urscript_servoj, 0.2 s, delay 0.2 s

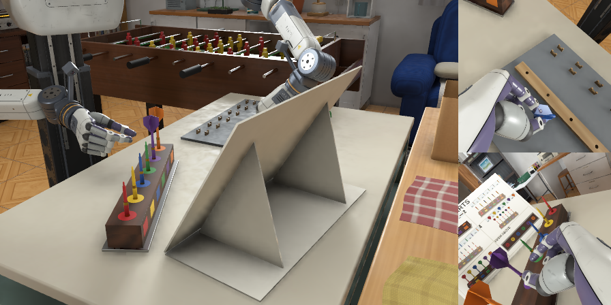R joints -13 24 -40 117 -57 -36 150, 446 -47 106, 62 73 -27, 76 -65 0, 7, tips 15 31 124, 15 63 126, 7 43 74, -10 40 66, -22 39 59. L joints 74 45 -108 59 -59 89 113, 441 363 57, -63 32 -71, 8 93 36, 0, tips 15 -35 124, 17 -52 125, 6 -44 66, -10 -40 59, -21 -40 54. Torso joints 727. Base. Camera 1279 -425 448, -72 57 -40, 62 78 0
servoj([-0.2215, 0.4199, -0.7045, 2.0423, -0.9984, -0.6332, 2.6189]) # right
rq_move(235) # right
set_thumb([0.015, 0.031, 0.124]) # right
set_index([0.015, 0.063, 0.126]) # right
set_middle([0.007, 0.043, 0.074]) # right
set_ring([-0.010, 0.040, 0.066]) # right
set_little([-0.022, 0.039, 0.059]) # right
servoj([1.2829, 0.7775, -1.8875, 1.0284, -1.0330, 1.5494, 1.9699]) # left
rq_move(255) # left
set_thumb([0.015, -0.035, 0.124]) # left
set_index([0.017, -0.052, 0.125]) # left
set_middle([0.006, -0.044, 0.066]) # left
set_ring([-0.010, -0.040, 0.059]) # left
set_little([-0.021, -0.040, 0.054]) # left
set_torso([0.727])
set_base([0.000, 0.000, 0.0000])

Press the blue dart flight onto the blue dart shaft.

rq_move(234) # right
set_index([0.016, 0.063, 0.126]) # right
set_ring([-0.010, 0.040, 0.065]) # right
set_little([-0.021, 0.039, 0.059]) # right
servoj([1.2890, 0.7840, -1.8870, 1.0387, -1.0322, 1.5538, 1.9770]) # left
set_thumb([0.016, -0.041, 0.122]) # left
set_index([0.018, -0.046, 0.124]) # left
set_middle([0.006, -0.045, 0.064]) # left
set_ring([-0.011, -0.043, 0.057]) # left
set_little([-0.021, -0.040, 0.052]) # left
set_base([0.000, 0.000, 0.0001])
